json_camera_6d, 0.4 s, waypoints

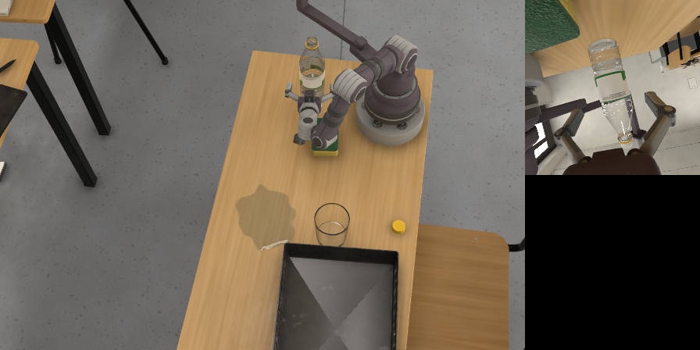R 120 -220 1775, 10 -62 78, -99 -4 9, 92. Camera 1546, -6 -50 -86
{"arm": {"position": [0.120, -0.220, 1.775], "rotation": [0.030, 0.787, 0.616, -0.995, -0.036, 0.095], "gripper": 0.092}}

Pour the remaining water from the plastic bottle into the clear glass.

{"arm": {"position": [0.124, -0.255, 1.804], "rotation": [0.031, 0.788, 0.615, -0.995, -0.035, 0.095], "gripper": 0.088}}
